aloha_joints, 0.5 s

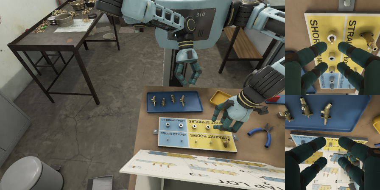R joints 123 17 -108 142 -113 77 -150, 346 -8 112, 62 12 -78, -19 98 0, 17, tips 19 -17 131, 19 16 131, -19 17 131, -19 -17 131. L joints 90 38 -91 90 -80 77 50, 515 101 59, -1 -26 -96, 100 -1 -1, 15, tips 19 15 131, 19 -16 131, -19 -16 131, -19 15 131. Torso joints 635. Base. Camera 845 -124 567, -67 -11 -74, -10 99 -6
[1.565, 0.657, -1.593, 1.565, -1.404, 1.340, 0.878, 0.13, 0.019, 0.015, 0.131, 0.019, -0.016, 0.131, -0.019, -0.016, 0.131, -0.019, 0.015, 0.131, 2.140, 0.294, -1.881, 2.478, -1.975, 1.349, -2.625, 0.15, 0.019, -0.017, 0.131, 0.019, 0.016, 0.131, -0.019, 0.017, 0.131, -0.019, -0.017, 0.131, 0.635, 0.000, 0.000, 0.000]

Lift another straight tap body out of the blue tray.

[1.640, 0.653, -1.542, 1.557, -1.348, 1.436, 0.893, 0.13, 0.019, 0.016, 0.131, 0.019, -0.015, 0.131, -0.019, -0.016, 0.131, -0.019, 0.015, 0.131, 2.140, 0.294, -1.881, 2.478, -1.975, 1.349, -2.626, 0.16, 0.019, -0.017, 0.131, 0.019, 0.017, 0.131, -0.019, 0.017, 0.131, -0.019, -0.017, 0.131, 0.635, 0.000, 0.000, 0.000]
